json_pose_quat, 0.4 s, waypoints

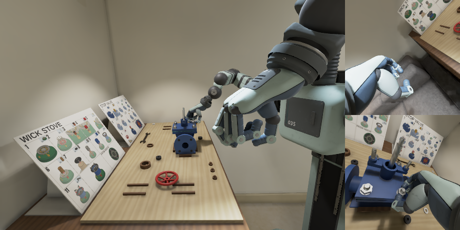R 436 -353 138, 25 24 -94, 70 -72 0, 10, tips 14 23 91, 14 55 92, 5 37 62, -8 34 55. L 557 292 298, -1 0 -100, -98 20 1, 11, tips 14 -22 91, 14 -57 92, 5 -36 62, -8 -34 55. Base. Camera 707 509 417, -18 -95 -24, -98 20 -6
{"right": {"position": [0.436, -0.353, 0.138], "rotation": [0.066, -0.912, -0.370, -0.163], "gripper": 0.010, "thumb": [0.014, 0.023, 0.091], "index": [0.014, 0.055, 0.092], "middle": [0.005, 0.037, 0.062], "ring": [-0.008, 0.034, 0.055]}, "left": {"position": [0.557, 0.292, 0.298], "rotation": [0.004, 0.634, -0.774, -0.002], "gripper": 0.011, "thumb": [0.014, -0.022, 0.091], "index": [0.014, -0.057, 0.092], "middle": [0.005, -0.036, 0.062], "ring": [-0.008, -0.034, 0.055]}, "base": [0.000, 0.000, 0.000]}

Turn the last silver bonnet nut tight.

{"right": {"position": [0.436, -0.354, 0.138], "rotation": [0.061, -0.923, -0.342, -0.164], "gripper": 0.006, "thumb": [0.014, 0.025, 0.091], "index": [0.015, 0.052, 0.092]}, "left": {"position": [0.557, 0.292, 0.299], "index": [0.014, -0.056, 0.091]}}
